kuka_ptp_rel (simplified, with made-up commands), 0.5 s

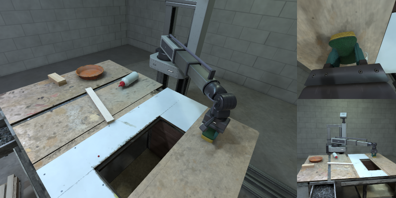R joints -53 167 167 0 -90 53, 492 586 20, 0 0 -100, 0 -100 0, 39. Torso joints 416. Camera 1059 650 552, -62 -50 -60, -66 75 6

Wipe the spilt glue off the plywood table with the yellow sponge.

PTP_REL {A1 1.56, A2 -12.5, A3 -12.5, A4 0.00, A5 0.00, A6 -1.56}
GRIP(38.5)
